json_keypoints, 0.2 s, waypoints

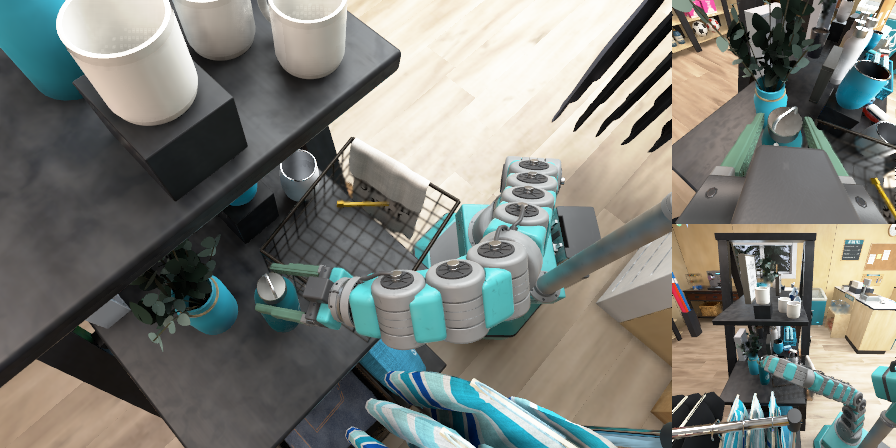R 633 291 220, 81 -24 -53, -29 -96 1, 58. Camera 541 472 916, -1 -39 -92, -100 -1 2
{"arm": {"points": [536.4, 320.6, 284.4, 644.5, 328.5, 220.0, 622.4, 254.1, 220.5]}}

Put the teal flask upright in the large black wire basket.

{"arm": {"points": [532.6, 309.7, 286.4, 639.1, 329.7, 221.9, 625.5, 253.3, 222.5]}}
